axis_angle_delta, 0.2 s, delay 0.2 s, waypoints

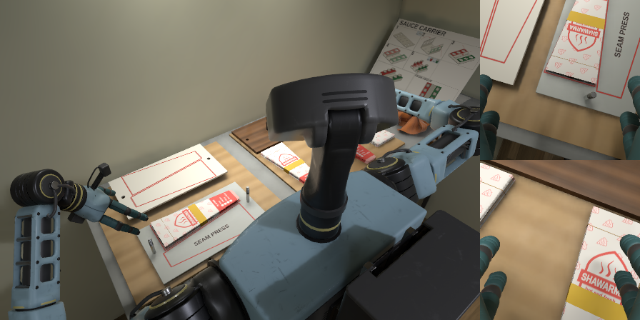R 471 -533 891, 56 24 -79, 39 -92 0, 103, tips 19 -60 131, 19 60 131, -19 60 131, -19 -60 131. L 463 221 971, 15 -55 -82, -96 -26 0, 112, tips 19 66 131, 19 -66 131, -19 -66 131, -19 66 131. Base. Camera -144 270 1562, 64 -42 -64, -58 -81 -4

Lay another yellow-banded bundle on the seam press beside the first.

right position: 0.3 -14.1 -1.3; rotation: -0.01 -0.02 -1.00 16.6; thumb: 0.0 0.0 0.0; index: 0.0 0.0 0.0; middle: 0.0 0.0 0.0; ring: 0.0 0.0 0.1
left position: 0.0 0.0 0.0; index: 0.0 0.0 0.0; middle: 0.0 0.0 0.0
base: 0.0 0.0 0.0
